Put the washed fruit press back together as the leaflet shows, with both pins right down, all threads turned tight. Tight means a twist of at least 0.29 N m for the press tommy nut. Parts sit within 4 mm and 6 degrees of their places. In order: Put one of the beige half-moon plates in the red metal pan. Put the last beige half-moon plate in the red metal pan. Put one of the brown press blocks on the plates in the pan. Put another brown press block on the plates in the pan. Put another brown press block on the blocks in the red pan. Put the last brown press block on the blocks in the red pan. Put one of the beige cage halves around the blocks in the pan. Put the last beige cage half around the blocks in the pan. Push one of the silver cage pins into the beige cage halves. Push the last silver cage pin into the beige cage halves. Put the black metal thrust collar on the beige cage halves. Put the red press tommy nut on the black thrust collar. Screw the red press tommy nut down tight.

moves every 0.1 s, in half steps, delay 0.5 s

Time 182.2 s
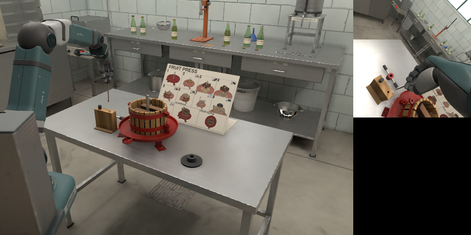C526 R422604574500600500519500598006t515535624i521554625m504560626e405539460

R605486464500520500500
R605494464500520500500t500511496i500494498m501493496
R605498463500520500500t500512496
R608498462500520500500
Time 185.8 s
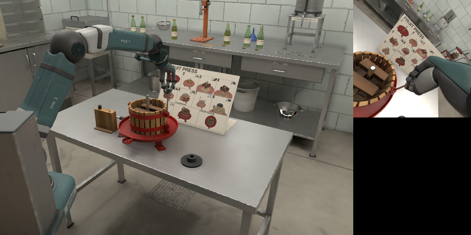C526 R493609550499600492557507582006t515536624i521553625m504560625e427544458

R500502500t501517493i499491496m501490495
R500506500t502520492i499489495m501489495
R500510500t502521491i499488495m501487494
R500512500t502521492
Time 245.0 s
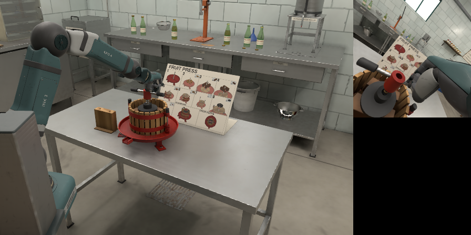C526 R480616557512594532559467574000t521544580i517546624m506544575e417537452

R454502552499488502500
R472502566500490500500
R496504570500494500500
R519504567
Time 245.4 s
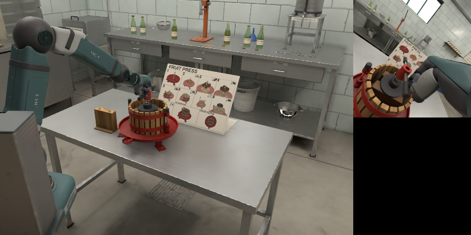C526 R468617550512594533555467576000t521544580i517548624m506544575e411533443

R541502552502502501500i499506501
R557500533502506501500
R568500510500510500500
R567502485501512498500i499507502
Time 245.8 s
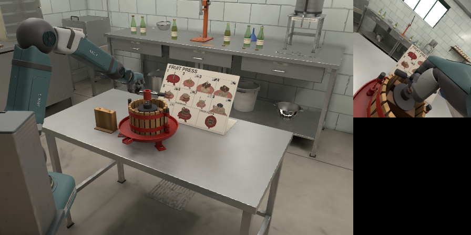C526 R460617561509594533548467581000t521544580i517548624m506544575e411534448

R558502462503512499500
R542502444500512500500i499506501
R520502433500508500500i499504500
R495502430500506500500
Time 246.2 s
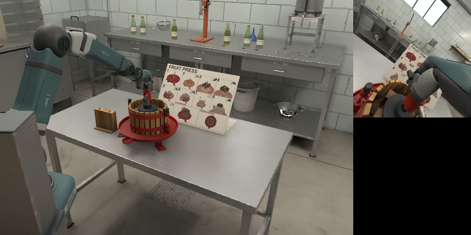C526 R470618571509594532551468580000t521544580i517548625m506544575e416540458

R470502437500502500500
R453502452498496499500
R439502474498492499500
R434502498500490500500
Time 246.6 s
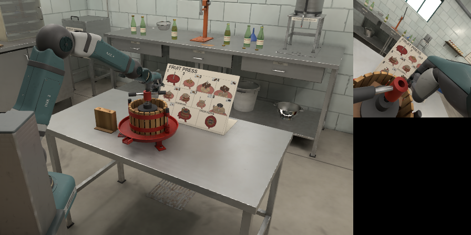C526 R480618562512594532558467575000t521544580i517552626m506544575e419539456

R437504519499488502500i500501500
R449502532499488502500i499503500
R466502538500490500500
R479502534500494500500i499505501
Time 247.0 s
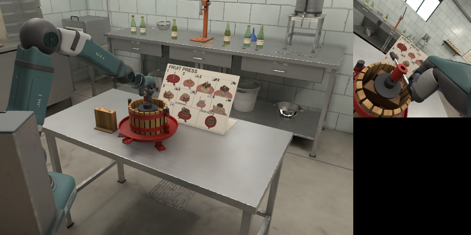C526 R473618550512594532557467575000t521544580i517550625m506544575e414534446

R489500526500496500500
R494500515i499506501
R497498507i499506501
Ri499506501
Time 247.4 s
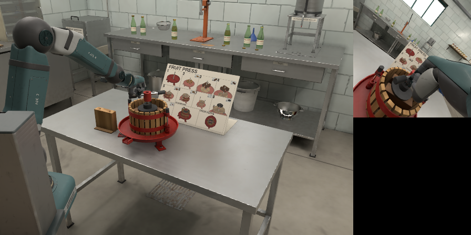C526 R461619554510594533551467580000t521544580i517548625m506544575e410533445

R499500502500500500500i499506501
Ri499507501
hold
hold
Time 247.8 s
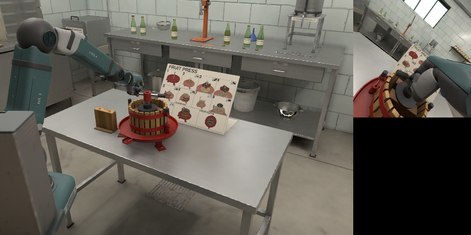C526 R459619559509594533549467581000t521544580i517548625m506544575e411534448

R502502501
Ri499507501
hold
hold
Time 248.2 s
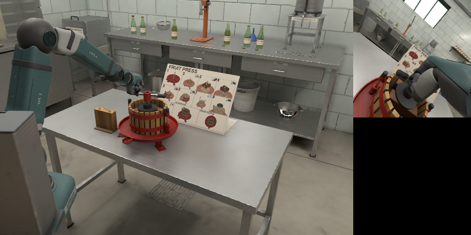C526 R459619559509594533549467581000t521544580i517549625m506544575e411534448

hold
R501500513i499506501
R504500526500498500500i499506501
R509502539i499506501
